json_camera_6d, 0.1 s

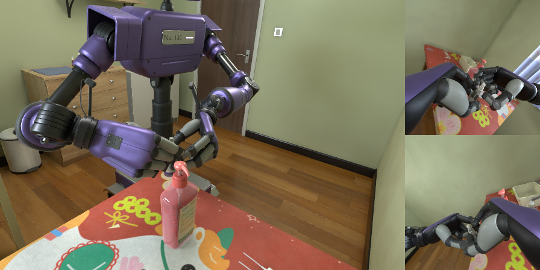R -102 41 777, 52 19 83, 79 27 -55, 17, tips 29 52 196, 29 114 199, 11 76 129, -17 70 115, -37 69 104. L -105 75 794, -75 55 -37, -61 -37 70, 29, tips 27 -54 217, 41 -108 218, 11 -110 219, -18 -75 98, -39 -73 89. Camera 553, 6 -90 -42
{"right": {"position": [-0.102, 0.041, 0.777], "rotation": [0.331, -0.944, 0.010, 0.788, 0.270, -0.554], "gripper": 0.017, "thumb": [0.029, 0.052, 0.196], "index": [0.029, 0.114, 0.199], "middle": [0.011, 0.076, 0.129], "ring": [-0.017, 0.070, 0.115], "little": [-0.037, 0.069, 0.104]}, "left": {"position": [-0.105, 0.075, 0.794], "rotation": [-0.252, -0.748, -0.614, -0.613, -0.367, 0.700], "gripper": 0.029, "thumb": [0.027, -0.054, 0.217], "index": [0.041, -0.108, 0.218], "middle": [0.011, -0.110, 0.219], "ring": [-0.018, -0.075, 0.098], "little": [-0.039, -0.073, 0.089]}}

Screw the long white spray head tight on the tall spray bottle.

{"right": {"position": [-0.102, 0.040, 0.776], "rotation": [0.371, -0.916, 0.150, 0.827, 0.252, -0.503], "gripper": 0.017, "thumb": [0.029, 0.052, 0.196], "index": [0.029, 0.113, 0.199], "middle": [0.011, 0.076, 0.130], "ring": [-0.017, 0.071, 0.116], "little": [-0.037, 0.069, 0.104]}, "left": {"position": [-0.106, 0.075, 0.793], "rotation": [-0.255, -0.749, -0.612, -0.611, -0.365, 0.702], "gripper": 0.015, "thumb": [0.028, -0.082, 0.209], "index": [0.039, -0.095, 0.215], "middle": [0.010, -0.096, 0.213], "ring": [-0.018, -0.076, 0.098], "little": [-0.038, -0.072, 0.090]}}
